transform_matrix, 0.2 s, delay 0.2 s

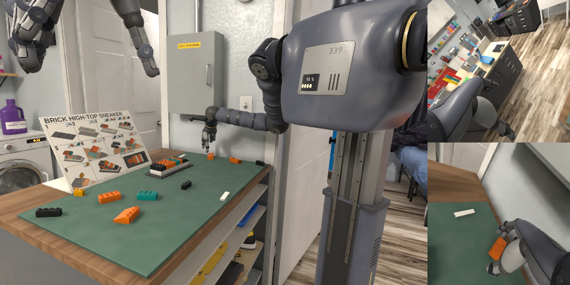R -5 -723 72, 1 0 -100, -39 -92 -1, 72, tips 15 3 124, 24 90 125, 6 90 125, -9 40 66, -22 39 59. L 606 53 398, 0 0 -100, -100 0 0, 96, tips 15 12 123, 21 -106 124, 4 -106 125, -13 -107 122, -28 -104 102. Base. Camera 651 353 371, -54 -82 -21, -84 54 2
right matrix: 0.919 -0.395 0.006 -0.005 -0.395 -0.919 0.004 -0.723 0.004 -0.006 -1.000 0.072; gripper: 0.072; thumb: 0.015 0.003 0.124; index: 0.024 0.090 0.125; middle: 0.006 0.090 0.125; ring: -0.009 0.040 0.066; little: -0.022 0.039 0.059
left matrix: 0.000 -1.000 -0.001 0.606 -1.000 0.000 0.000 0.053 0.000 0.001 -1.000 0.398; gripper: 0.096; thumb: 0.015 0.012 0.123; index: 0.021 -0.106 0.124; middle: 0.004 -0.106 0.125; ring: -0.013 -0.107 0.122; little: -0.028 -0.104 0.102
base: 0.000 0.000 0.000

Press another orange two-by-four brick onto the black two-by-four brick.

right matrix: 0.814 -0.581 -0.001 -0.041 -0.581 -0.814 -0.004 -0.733 0.002 0.004 -1.000 0.059; gripper: 0.071; thumb: 0.015 0.004 0.124; ring: -0.010 0.040 0.065; little: -0.021 0.039 0.060
left matrix: 0.000 -1.000 0.000 0.607 -1.000 0.000 0.000 0.053 0.000 0.000 -1.000 0.398
